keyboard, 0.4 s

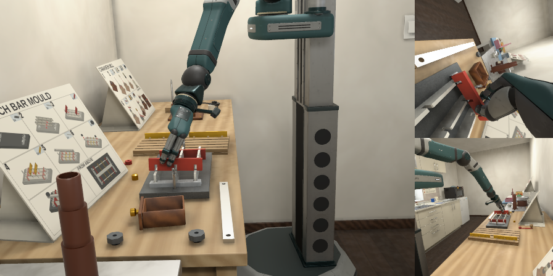R -115 329 1030, -43 90 -6, -2 -8 -100, 3, tips 15 38 124, 22 56 125, 4 57 125. Base. Camera 412, -1 26 97, 100 5 0

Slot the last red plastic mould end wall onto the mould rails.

> d1 f4 x3
